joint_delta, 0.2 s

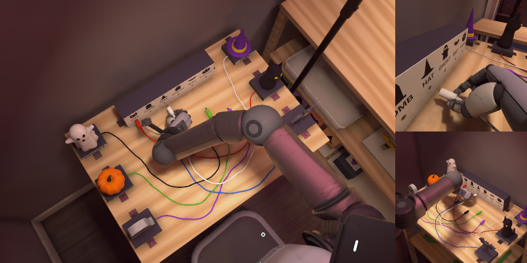R joints 93 6 46 76 62 83 12, 593 -88 36, 64 -6 -77, -9 -100 0, 4, tips 14 27 104, 13 49 106, 6 38 53, -9 36 47. Torso joints 763. Base. Camera 270 95 1064, 21 -19 -96, -63 -77 1

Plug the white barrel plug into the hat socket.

R498498500490499493490496t501508497i501492497m500500499r500499500 B500500500
